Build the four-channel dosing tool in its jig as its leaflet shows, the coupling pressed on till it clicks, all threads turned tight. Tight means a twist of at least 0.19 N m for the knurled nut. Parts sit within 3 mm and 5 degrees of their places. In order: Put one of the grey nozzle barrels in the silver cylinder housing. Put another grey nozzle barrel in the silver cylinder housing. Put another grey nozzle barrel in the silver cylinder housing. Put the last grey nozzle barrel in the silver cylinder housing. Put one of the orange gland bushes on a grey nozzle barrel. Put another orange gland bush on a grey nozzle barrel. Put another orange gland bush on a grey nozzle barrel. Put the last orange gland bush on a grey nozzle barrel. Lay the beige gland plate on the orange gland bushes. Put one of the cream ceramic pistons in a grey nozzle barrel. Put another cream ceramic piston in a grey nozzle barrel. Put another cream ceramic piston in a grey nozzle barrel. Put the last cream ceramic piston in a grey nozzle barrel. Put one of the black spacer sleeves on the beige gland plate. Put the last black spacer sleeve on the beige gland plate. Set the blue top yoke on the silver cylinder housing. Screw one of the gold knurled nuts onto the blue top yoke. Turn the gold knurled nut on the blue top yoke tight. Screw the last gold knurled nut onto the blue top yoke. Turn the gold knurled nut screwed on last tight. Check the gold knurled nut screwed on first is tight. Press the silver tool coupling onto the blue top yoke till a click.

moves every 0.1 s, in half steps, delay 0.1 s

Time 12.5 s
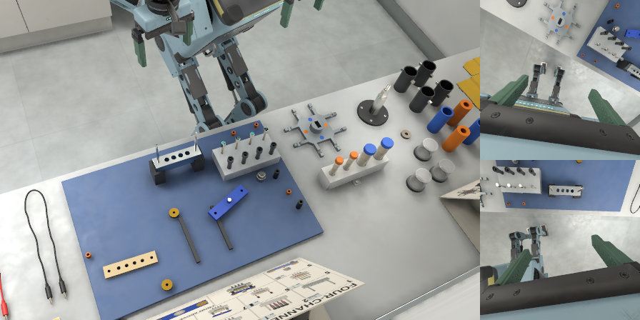C558 R478679431500600501423501437110e420651474 L559677471500600499423499437110e611658516

hold
B500499500
B500497499
B501493498
B501489497
B501485496
B501482495
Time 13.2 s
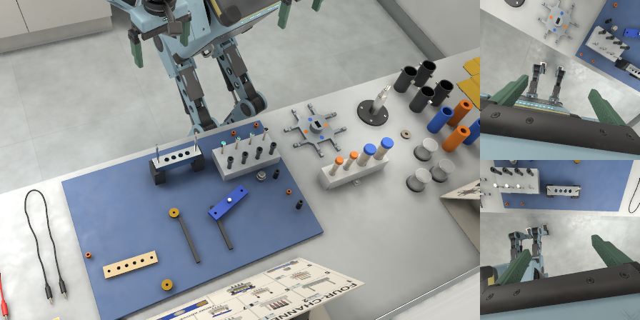C558 R476678429500600501422501437110e418651473 L557677469500600499422499437110e609658514

B502479495
B502477494
B502474493
B503471492
B503468492
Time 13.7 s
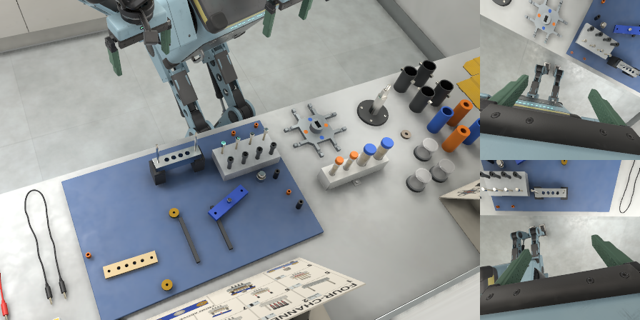C558 R464679422500600501421501439110e408651467 L547677460500600499421499439110e599658504

B503466491
B503465491
B503464490
B503462490
B503461490
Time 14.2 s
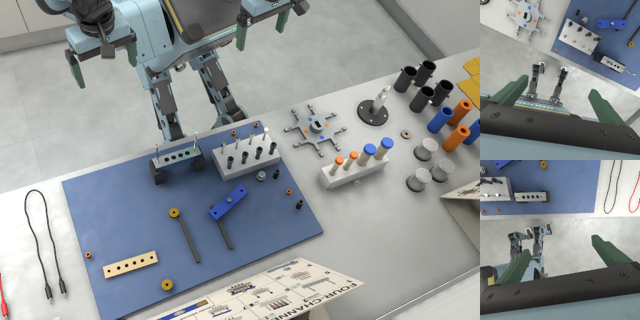C558 R447679411500600501419501442110e392651458 L530677446500600499419499441110e585658488

B503461490
B503461489
B503461489
B503461490
B503462490
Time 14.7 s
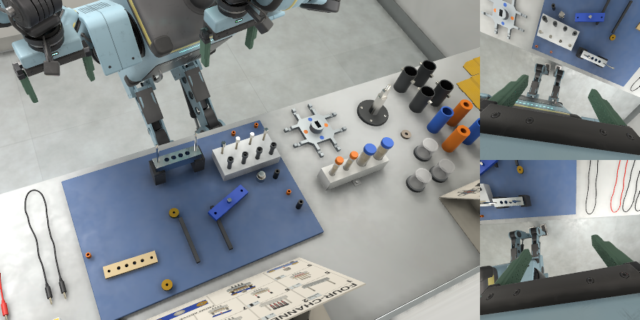C558 R426679399500600501417501445110e373651448 L511677431500600499417499445110e567658471

B503463490
B503465491
B503467491
B502469492
B502471492
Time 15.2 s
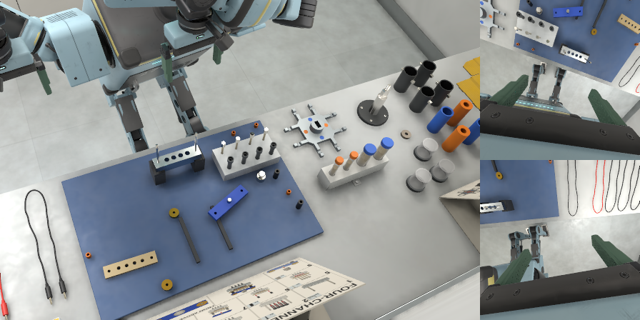C558 R406679389501600501415501448110e355651440 L492677418500600499415499448110e549658456

B502473493
B502476493
B502479495
B502482495
B501485496
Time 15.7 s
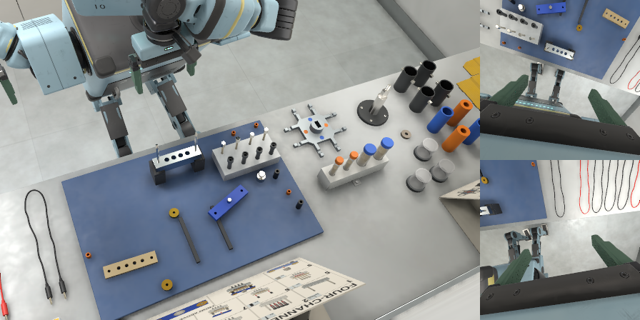C558 R392679382501600501413501450110e342651434 L478677409500600499413499450110e537658445

B501489497
B501493498
B500496499
hold
hold
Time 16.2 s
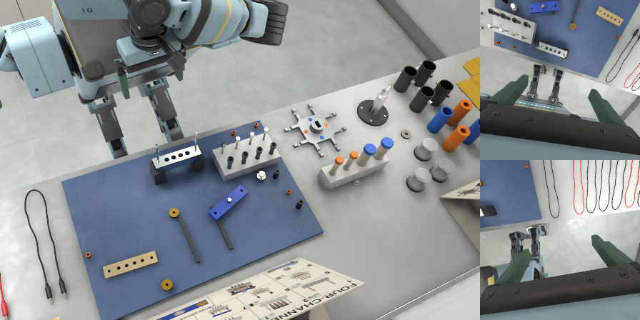C558 R386679380501600501413501451110e337651432 L473677405500600499413499451110e532658441

hold
hold
hold
hold
E501501
E506509
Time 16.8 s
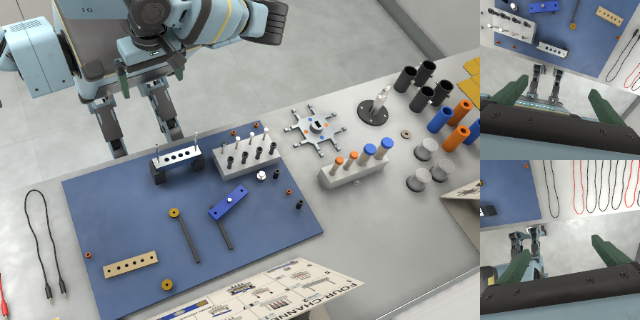C558 R386679380501600501413501451110e337651432 L473677406500600499413499451110e532658441

E511519
E513522
hold
hold
hold
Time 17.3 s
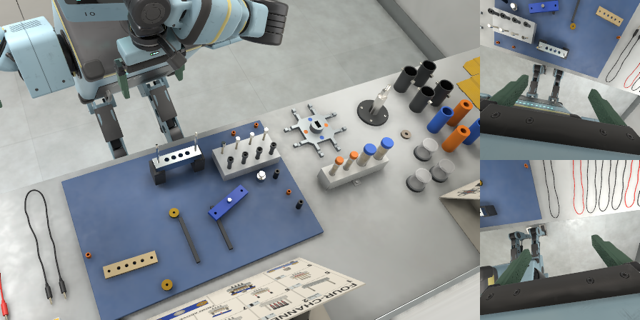C558 R386679380501600501413501451110e337651432 L473677406500600499413499451110e532658441

hold
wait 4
R498500500500500498500
R496502497499498496500
R493502495497498493500
R489504494498496491500e485516503
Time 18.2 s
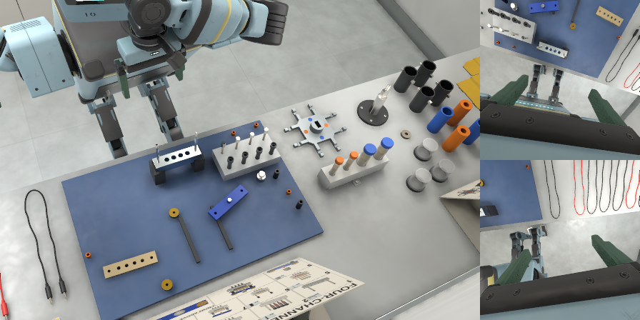C558 R386679380503600500413502450110e336652432 L473677406500600499413499451110e532658441

R485504491496496487500e483520505
R484506489495494485500e477528504
R484508487495492483500e475536501
R483510482494490480500e474540499
R483512480492490478500e470546496
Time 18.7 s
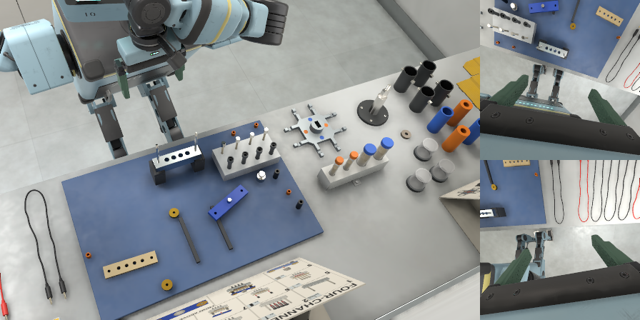C558 R382681377516599497417512445110e330659433 L473677406500600499413499451110e532658441

R484514479492488476500e471550494
R487516475490484476500e472556488
R491516472488482475500e474560485
R496518471488482475500
R500518467487480473500
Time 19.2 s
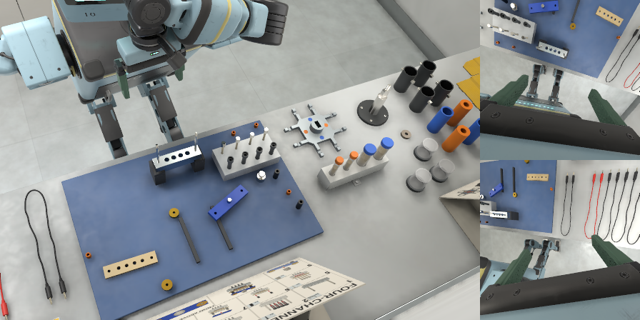C558 R378685370539592492430524433110e323673431 L473677406500600499413499451110e532658441

R509516465485478475500
R515516462482476476500e488564465
R524514460480476476500e494564458
R532510459480474478500e501558451
R540506461480472480500e508550447
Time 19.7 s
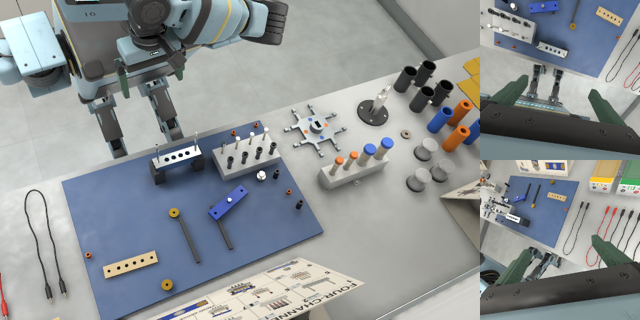C558 R383689360561578489453526416110e319690422 L473677406500600499413499451110e532658441

R548502461477472481500e515540442
R557500460476470485500e520536439
R562504463478468490500e526530432
R574508466480468496500e537518428
R584516467483466505500e546506419
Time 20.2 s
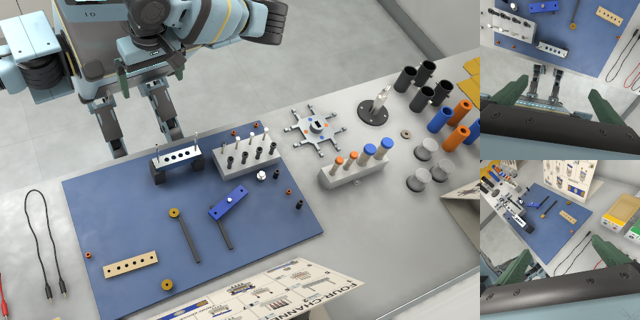C558 R398690350574567494482512402110e324701406 L473677406500600499413499451110e532658441

R587528472487466514500e555496419 Le500500500
R586534478490468522500e562486424
R579536483490470529500e564474433
R572542487492472533500e565470439
R561538491491474535500e565464448
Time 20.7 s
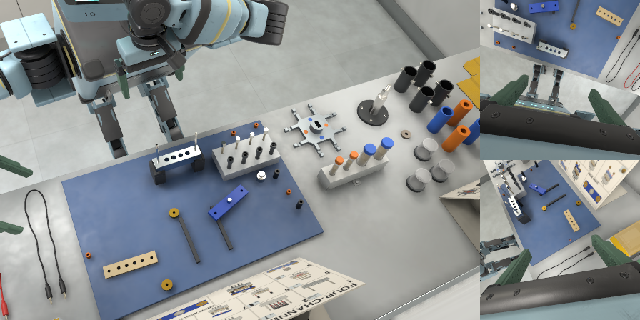C558 R420698344560580508512501401110e339699385 L473677406500600499413499451110e532658441

R552534494491478535500e564462455
R544528494489480535500e560466463
R538524495489482535500e559466469
R529520496490486533500e553460478
R524514494490488531500e550460483
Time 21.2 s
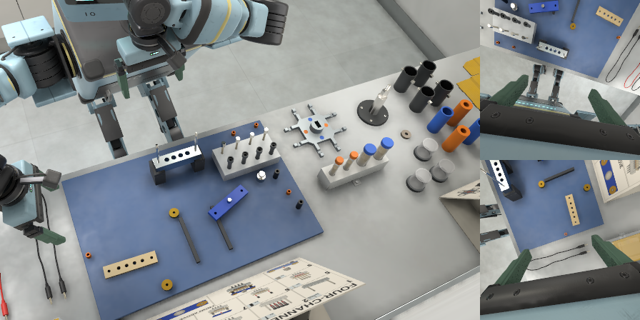C558 R432706342529595509531500405110e355689373 L473677406500600499413499451110e532658441

R517508495491490527500e545466486
R515506497491492525500e538470491
R511504496492494521500e532476494
R507502495493494517500e525484495
R505500497493496513500
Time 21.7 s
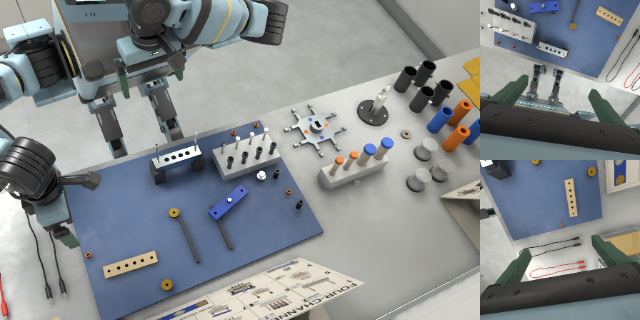C558 R436708341505600503539500408110e367681370 L473677406500600499413499451110e532658441

R504500499496498509500
hold
hold
hold
L515514499500494500460
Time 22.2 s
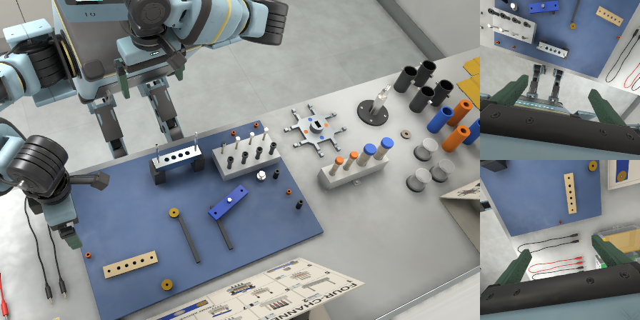C558 R437708340500600501540501408110e370679369 L473677406500600499413499451110e532658441

L531528500500484500460
L543538498500474500460
L547542497500468500460
L547546497500464500460
L547546499500464500466
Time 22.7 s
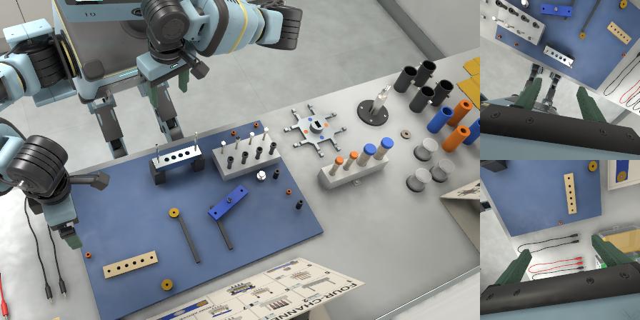C558 R437708340500600501540501408110e370679369 L482686405500600499425499434057e541662442

L549544499500464500500
L549544497500464500500
L549544497500464500500
L547544499500464500500e542514524
L549544499500462500500
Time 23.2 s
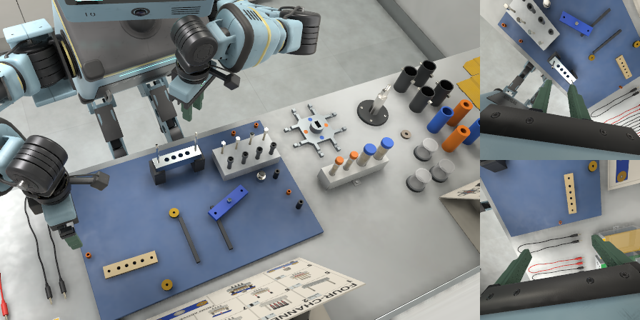C558 R437708340500600501540501408110e370679369 L496698405500600499451499413030e554668447

L549544497500462500500
L549546497500464500500
L547546499500464500500
L545548499500464500500
L543550498500464500500
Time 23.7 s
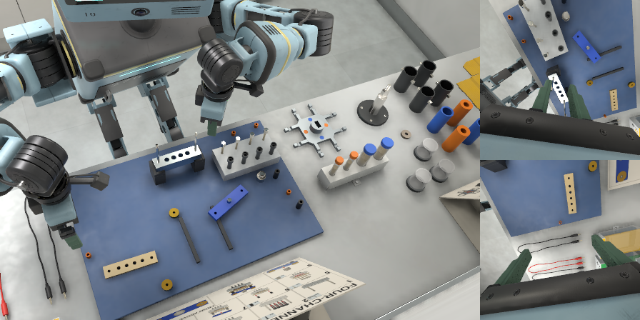C558 R437708340500600501540501408110e370679369 L508711404499600499484499401030e564673453

L539554497500464500500
L535556499500464500500
L531558498498464498500e521516518
L527560499500464498500
L518560500500464500500
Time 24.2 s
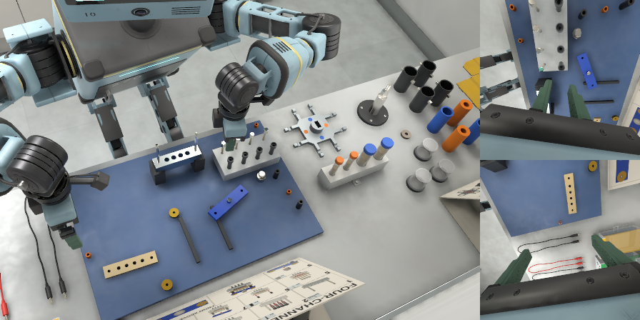C558 R437708340500600501540501408110e370679369 L518726404500600499518499402030e572680458

L515562499500466500500
L508558500500474500500
L504546499498484500500
L502526500500492500500
L500508500
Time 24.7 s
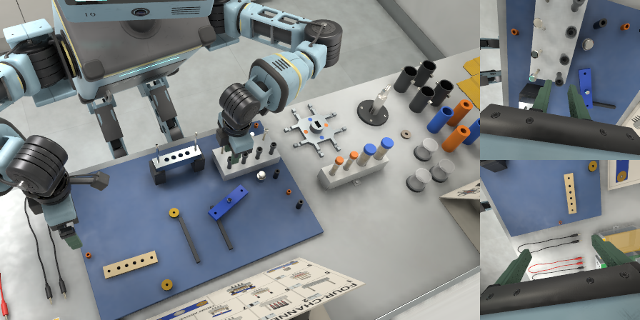C558 R437708340500600501540501408110e370679369 L521740404500600499541499409030e575686459

hold
hold
E501503
E511519
E528548
E545579
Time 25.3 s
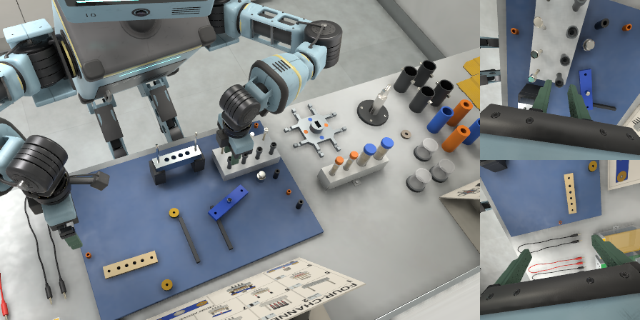C558 R437708340500600501540501408110e370679369 L521740404500600500541500409030e575687459

E555597
E554594
E540569
hold
hold
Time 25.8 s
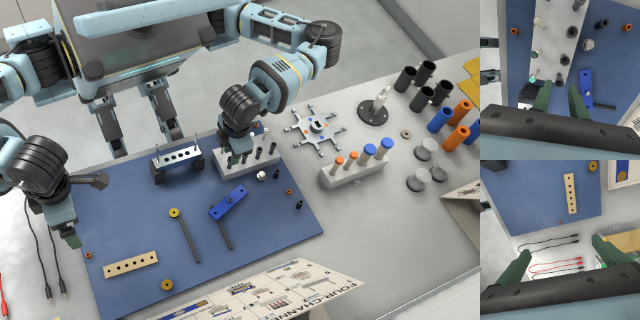C558 R437708340500600501540501408110e370679369 L521740404500600500541500409030e575687459

hold
hold
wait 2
L500502500
L500510500
L499520502
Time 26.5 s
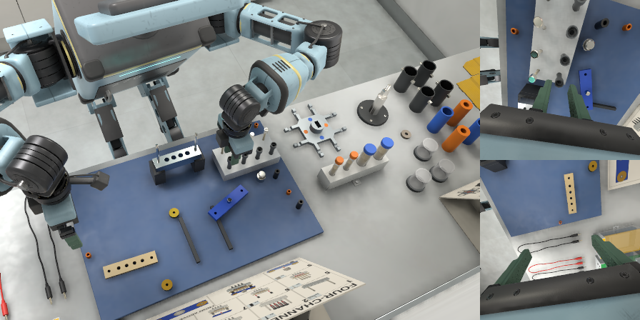C558 R437708340500600501540501408110e370679369 L521741404500600500541500409030e575687459

L499524502499500502500
L499520502
L499512502
hold
hold
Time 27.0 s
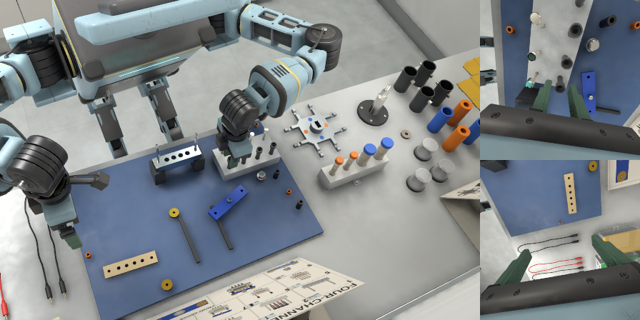C558 R437708340500600501540501408110e370679369 L520745404499600499541500409030e576690459

hold
L501500498500500500483
hold
L500500500
hold
L499490502
L502470501
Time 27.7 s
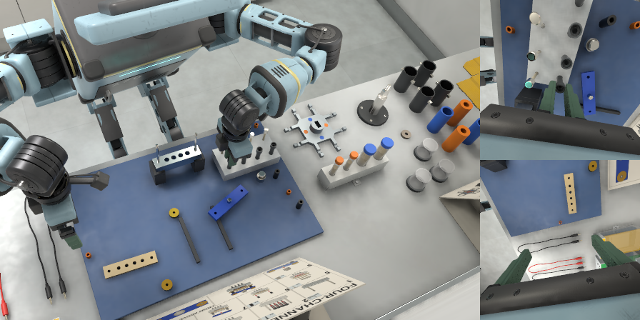C558 R437708340500600501540501408110e370679369 L521745404499600499541500409016e576690459

L500448500
L497432501e493464505
Re498494504 L485424499e483454498
L463420497
L437432496
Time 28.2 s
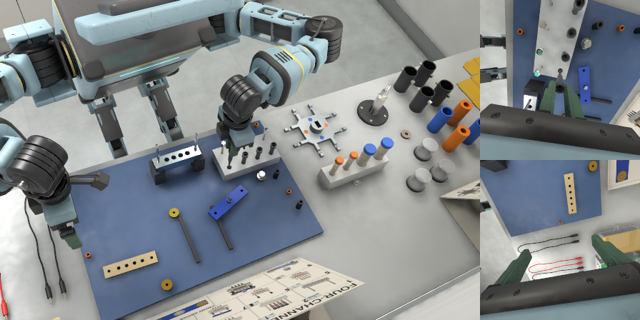C558 R437708340500600501540501408110e370679370 L520731404499600499541500409016e574682459

L413454493
L400476492
L395490492e436474450
L398500492
L400506492
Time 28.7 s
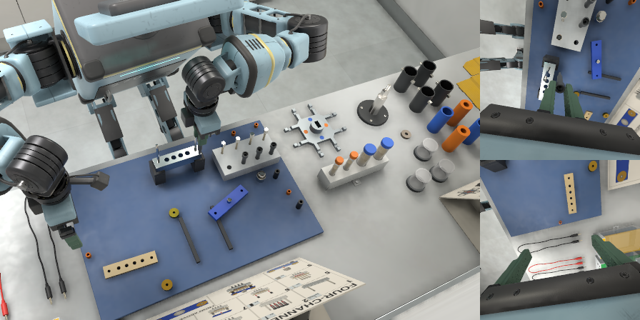C558 R437708340500600501540501408110e370678370 L497720402500600500541500409016e559673448

L417514495
L446522496
L474520498
L492510498
hold
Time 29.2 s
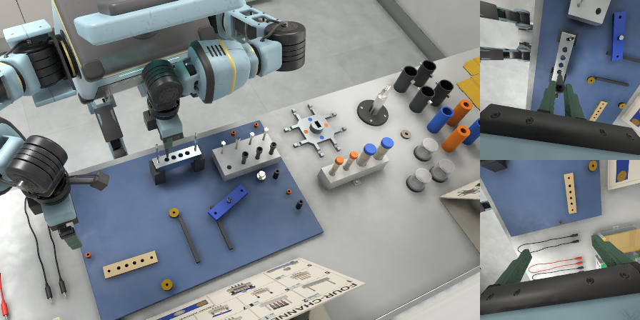C558 R437708340500600501540501408110e370678370 L479724401500600500541500409016e546673439

hold
L500506500
L499512502
L499516502
L500518500
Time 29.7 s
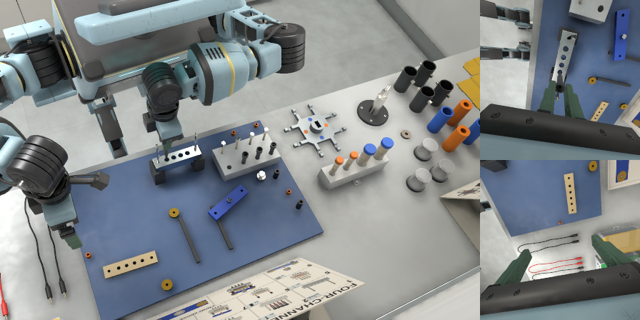C558 R437708340500600501540501408110e370678370 L478726401499600500541500409016e546674438

L500530500
L500542500
L500546500
L501544498e503516495
L500546500e503516495
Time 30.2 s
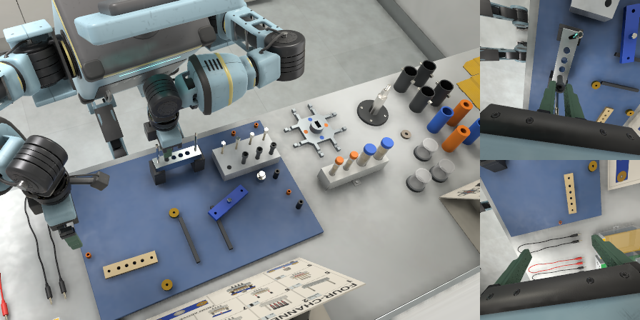C558 R437708340500600501540501408110e370678370 L478736401499600500541500409016e547678437

L498542499e503516495
L498532499
L500518500
hold
hold
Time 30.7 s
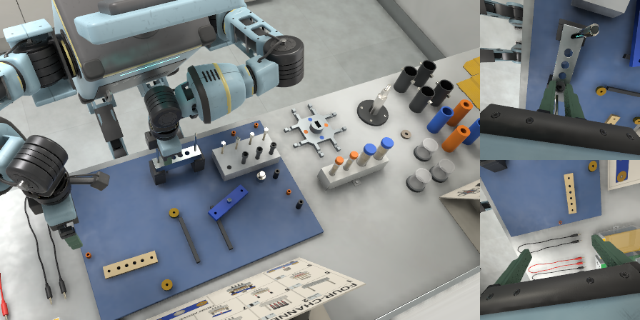C558 R437708340500600501540501408110e370678370 L478743401499600499541500409016e547681436

L500502500500500500514
hold
hold
hold
L505492498
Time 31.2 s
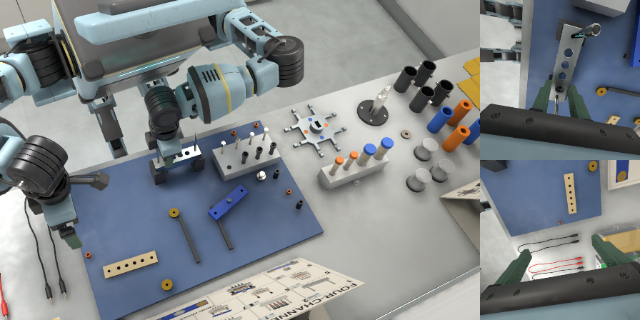C558 R437708340500600501540501408110e370678370 L478744401499600499541500409030e547681436

L518478496
L541470487
L567474476
L586484471
L595492471
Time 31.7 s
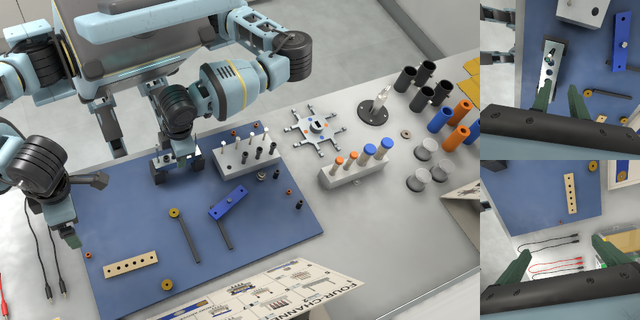C558 R437708340500600501540501408110e370678370 L489738397499600499541500409030e552680439

L597496483
L598496499
L595496521e558502558
L590498539e559500567
R500500500 L582500550
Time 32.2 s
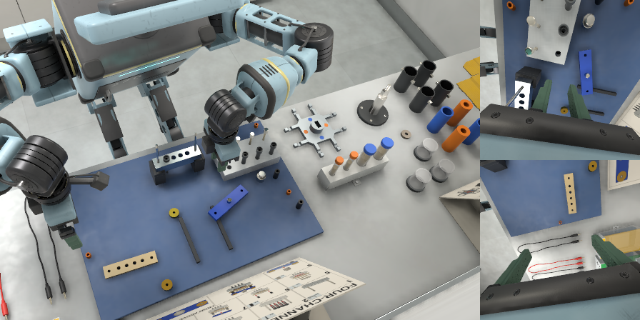C558 R437708340500600501540501408110e370678370 L515737397499600499541499409030e567683451

L577502556
L562510549
L541520530
L518522514
L504512505
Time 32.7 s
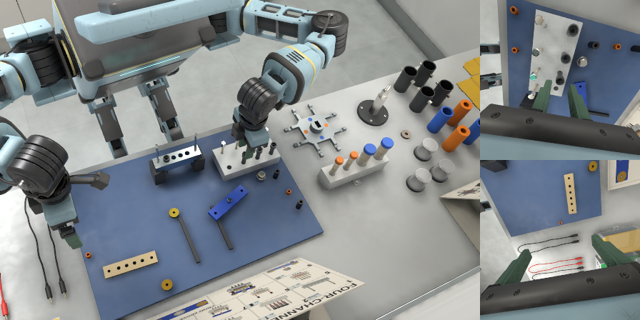C558 R437708340500600501540501408110e370678370 L530740408499600499541499409030e580686468

hold
hold
L500508500
L501518498
L501522498503500499500
L500520500
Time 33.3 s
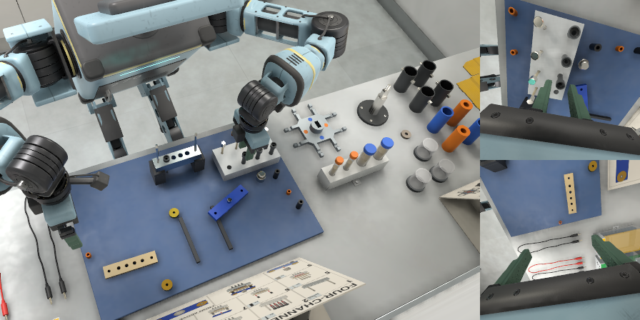C558 R437708340500600501540501408110e370678370 L531743409499600499541499409030e581688468

L498512499
L500504500
L500500500
hold
L500500500500500500482
hold
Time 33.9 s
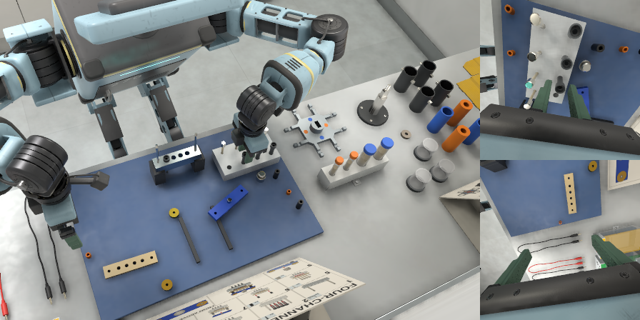C558 R437708340500600501540501408110e370678370 L531745408499600500541500409030e581689467

hold
hold
L500496500
L500480500e496482503
L500462500
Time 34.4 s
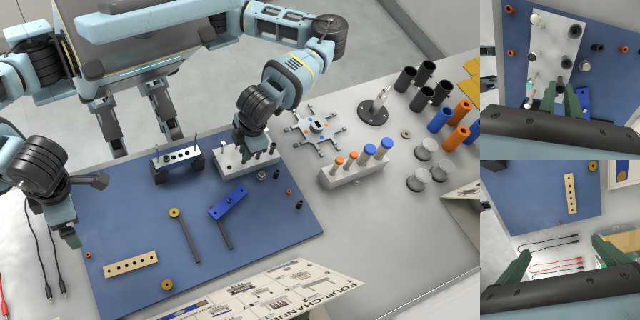C558 R437708340500600501540501408110e370678370 L531745409499600500541500409016e581689467

L500444500
L495432497
L476428490
L452430479
L430448470
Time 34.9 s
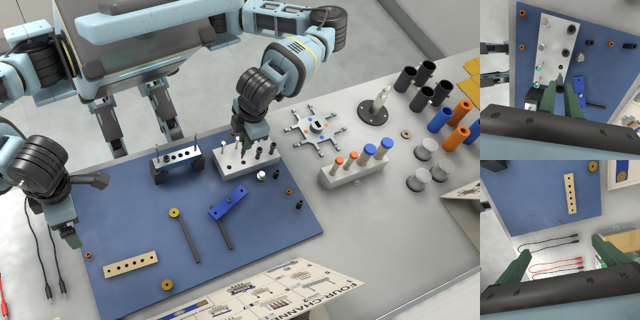C558 R437708340500600501540501408110e370678370 L527728407499600500541500409016e578681467

L414468466e444468439
L407480471e442470442
L402482480e443474450
L401484495499500502500e443478454
L402486505e444478461
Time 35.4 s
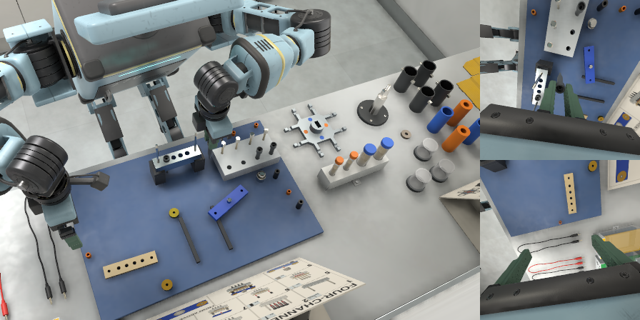C558 R437708340500600501540501408110e370678370 L504720400500600500541500409016e563673452

L406496511
L414510513
L443524509
L473532504
L493524501
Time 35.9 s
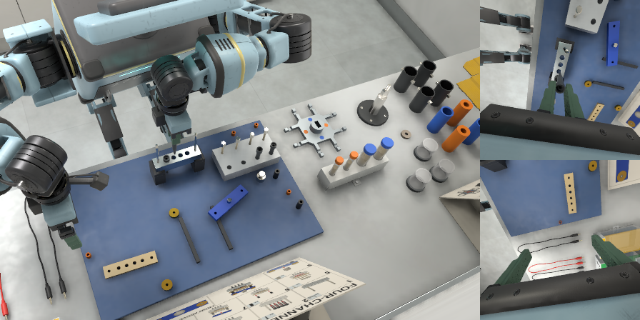C558 R437708340500600501540501408110e370678370 L483722403500600500541500409016e550670443

hold
hold
hold
L502504501
L501510503
L499514502
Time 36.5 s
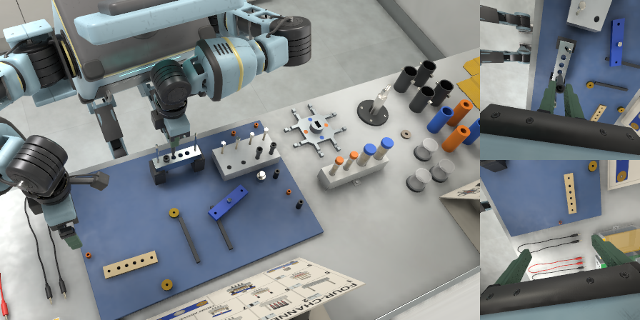C558 R437708340500600501540501408110e370678370 L483725403499600500541501409016e550671442

L500518500
L500530500
L500542500
L500546500
L500544500e499514493
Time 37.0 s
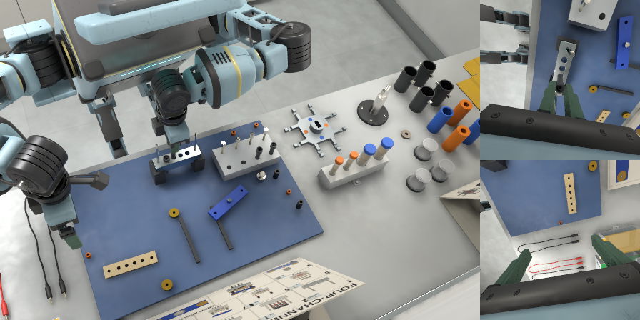C558 R437708340500600501540501408110e370678370 L483733403499600501541501409016e550674440

L500546500
L499542497
L500532500
L500518500
hold
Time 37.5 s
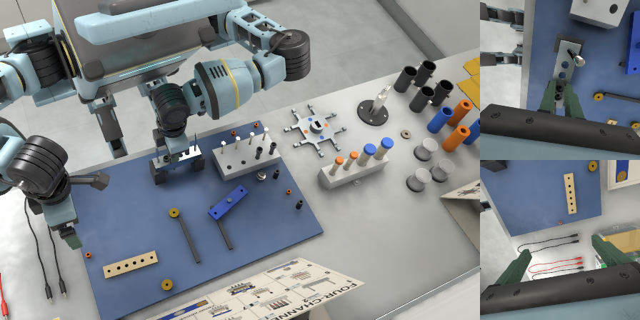C558 R437708340500600501540501408110e370678370 L483743403499600501541501409016e551679439

hold
hold
L500502500500500500514
hold
hold
hold
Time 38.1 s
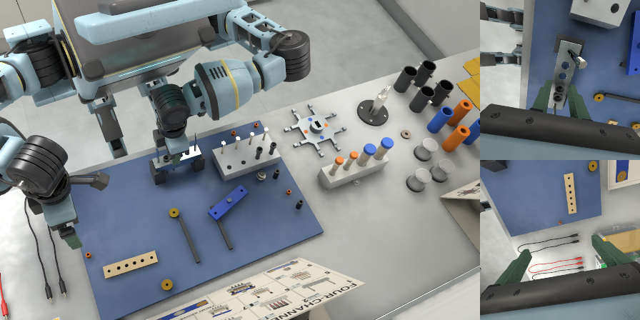C558 R437708340500600501540501408110e370678370 L483744403499600500541501409030e551680438

L504488502
L509466505
L529454513
L561454525
L585466536e567486565
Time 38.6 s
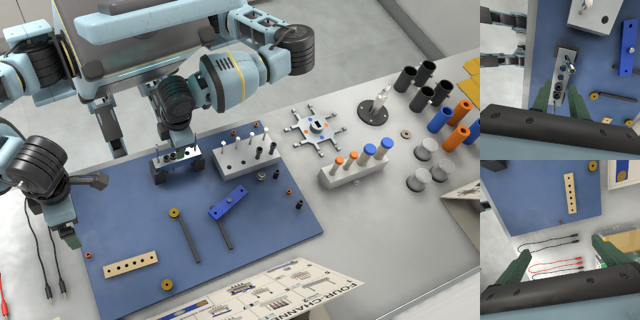C558 R437708340500600501540501408110e370678370 L487737405499600500541501409030e553677441

L597482540
L603496536501500498500
L608500527
L608500518e559516576
L609500508
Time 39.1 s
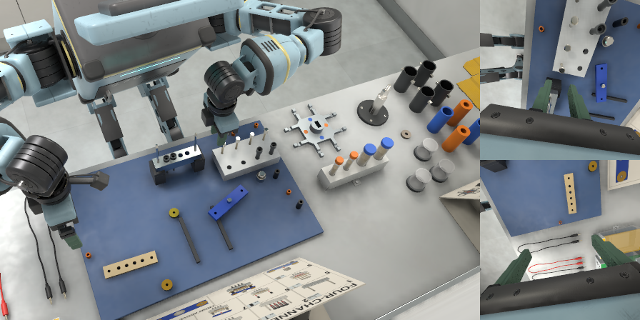C558 R437708340500600501540501408110e370678370 L514733414499600500541500409030e573678460

L606506500
L605516494
L582526494
L549536497
L519534499
